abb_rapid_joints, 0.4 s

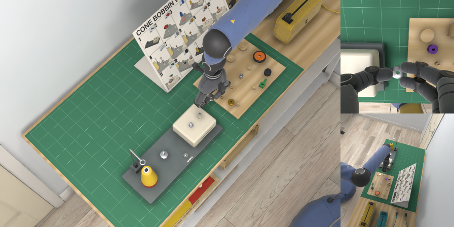R joints 103 38 -115 104 -71 5 -87, 760 -223 926, 1 0 -100, -48 -88 -1, 12, tips 0 -20 158, 15 15 160, -15 15 160. Torso joints 723. Base. Camera 603 506 2366, 18 -39 -90, -95 -30 -6
MoveAbsJ [103.4,38.5,-115.1,104.3,-70.9,5.2,-86.6], vmax, fine, tool0;
g_MoveTo 12.2;
Set_thumb [0.0,-19.6,158.5];
Set_index [15.2,14.9,159.8];
Set_middle [-15.2,15.3,159.9];
Set_torso [723.0];
Set_base [0.0,0.0,0.0];

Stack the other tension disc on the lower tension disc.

MoveAbsJ [106.2,27.2,-115.6,96.7,-69.8,10.9,-79.0], vmax, fine, tool0;
g_MoveTo 0.0;
Set_thumb [0.0,-16.6,157.2];
Set_index [15.2,12.8,158.8];
Set_middle [-15.2,13.1,158.9];
